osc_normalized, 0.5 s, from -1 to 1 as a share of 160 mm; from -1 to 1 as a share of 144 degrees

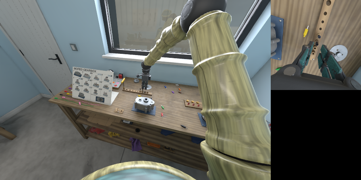R 842 -193 90, 1 0 -100, 93 -38 1, 26. Base. Camera 136 -11 619, 78 -10 -62, -13 -99 0

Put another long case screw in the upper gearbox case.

[-0.001, -0.002, -0.109, 0.000, 0.000, 0.000, 0.54, 0.000, 0.000, 0.000]
